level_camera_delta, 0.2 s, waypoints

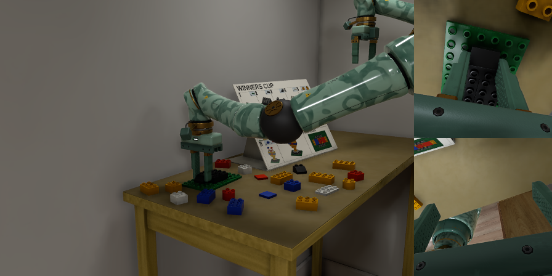R 583 0 1429, 0 100 0, 76 0 65, 110. L -20 303 1001, 0 100 0, -78 0 63, 30. Base. Camera 1134, 0 19 98, 100 2 0

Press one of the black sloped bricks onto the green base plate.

L499503499499500500490
